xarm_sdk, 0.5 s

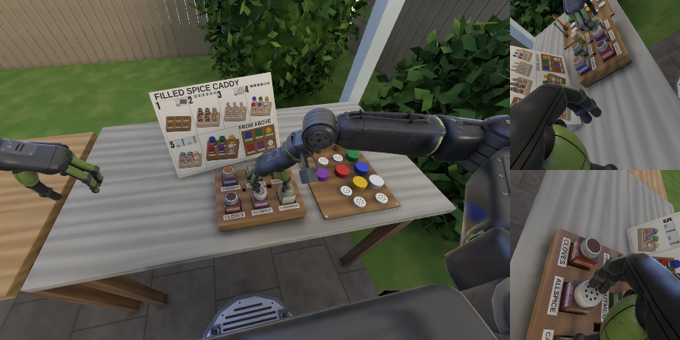R 397 -115 121, -3 -10 -99, 35 93 -11, 59, tips 15 10 125, 24 84 125, 6 84 125, -10 41 65, -22 40 57. L 411 333 212, -1 0 -100, -17 99 0, 61, tips 15 -9 125, 24 -85 126, 6 -85 125, -10 -40 66, -21 -39 60. Base. Head -11 50. Camera 98 -13 572, 63 -12 -77, -19 -98 0
right.set_servo_cartesian([396.7, -115.5, 121.0, -173.9, 0.4, 159.7])
right.set_gripper_position(524)
right.move_thumb(15.2, 9.8, 124.5)
right.move_index(23.5, 83.7, 125.5)
right.move_middle(5.7, 84.4, 125.2)
right.move_ring(-9.6, 40.7, 65.2)
right.move_little(-21.9, 40.1, 56.7)
left.set_servo_cartesian([411.4, 332.6, 211.7, 179.9, -0.4, -170.2])
left.set_gripper_position(539)
left.move_thumb(15.1, -8.8, 124.7)
left.move_index(24.1, -84.6, 125.5)
left.move_middle(6.2, -84.8, 125.5)
left.move_ring(-9.6, -40.4, 66.0)
left.move_little(-21.4, -38.8, 59.6)
base.move(0.0, 0.0, 0.0)
head.move(-10.9, 50.0)

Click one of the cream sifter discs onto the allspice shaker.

right.set_servo_cartesian([393.4, -122.8, 95.0, -172.1, -0.5, 159.8])
right.move_thumb(15.3, 10.1, 124.5)
right.move_index(23.5, 83.9, 125.5)
right.move_middle(6.7, 84.3, 125.7)
right.move_ring(-9.6, 40.5, 65.1)
right.move_little(-21.0, 39.1, 59.9)
left.set_servo_cartesian([410.8, 332.8, 211.9, 179.9, -0.4, -170.2])
left.set_gripper_position(541)
left.move_thumb(15.1, -8.4, 124.7)
left.move_index(24.2, -84.7, 125.5)
left.move_middle(6.2, -85.7, 125.4)
left.move_ring(-9.6, -40.5, 65.5)
left.move_little(-21.2, -38.8, 59.7)
head.move(-10.7, 50.0)
